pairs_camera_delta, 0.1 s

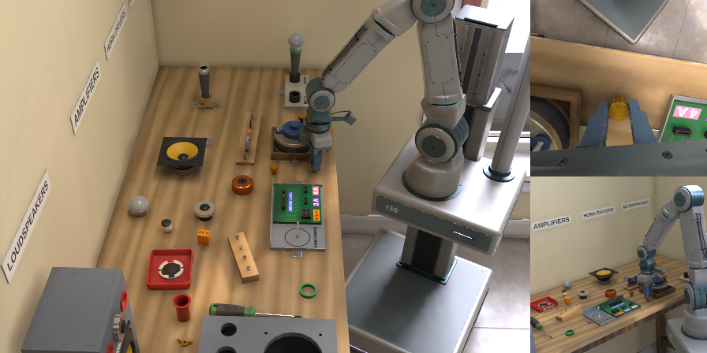R 138 -38 1782, -1 76 65, 21 63 -75, 23. Base. Camera 1153, 0 -76 -64

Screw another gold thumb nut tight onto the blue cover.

position x=-1 y=-20 z=-14 rotation rx=+0.0 ry=-8.3 rz=-7.0 grip=-23 | base forward=+0 left=+0 turn_left=+0.0
